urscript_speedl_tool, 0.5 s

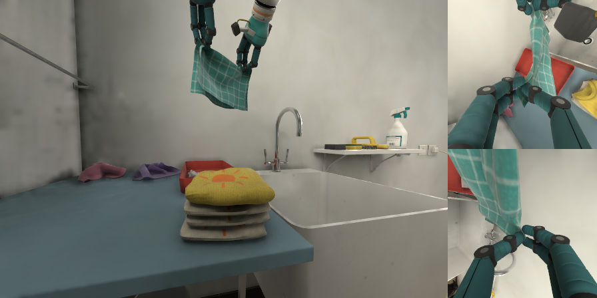R 74 -266 553, -20 54 82, -40 -80 43, 0, tips 0 -5 144, 12 7 146, -12 6 147. L -55 -281 449, -3 70 71, 53 61 -59, 0, tips 0 6 144, 12 -4 145, -12 -4 147. Base. Head -3 3. Camera 159, 0 5 100, 100 0 0

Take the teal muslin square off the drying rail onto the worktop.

speedl(in_tool([0.112, -0.060, -0.012, 0.22, -0.24, 0.23]), a=5) # right
rq_move(255) # right
set_thumb([0.000, 0.000, 0.000]) # right
set_index([0.000, 0.000, 0.000]) # right
set_middle([0.000, 0.000, 0.000]) # right
speedl(in_tool([-0.135, -0.005, 0.039, -0.24, 0.25, 0.32]), a=5) # left
rq_move(255) # left
set_thumb([0.000, 0.000, 0.000]) # left
set_index([0.000, 0.000, 0.000]) # left
set_middle([0.000, 0.000, 0.000]) # left
set_base([0.000, 0.000, 0.000])
set_head([0.00, 0.00])
